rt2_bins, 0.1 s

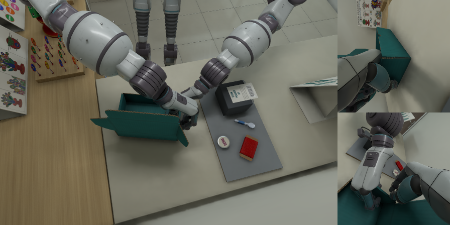R 765 141 926, 27 0 -96, 4 100 1, 0, tips 21 51 153, 30 66 155, 6 63 154. L 740 137 850, 73 -2 -68, 2 100 0, 5, tips 20 -47 153, 29 -72 155, 6 -73 154. Base. Camera 1036 75 1633, -40 2 -92, -4 100 4

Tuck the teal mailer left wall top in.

0 128 128 125 128 128 128 255 128 128 128 128 128 128 128 128 128 128 128 128 128 128 128 255 128 128 128 128 128 128 128 128 128 128 128 128
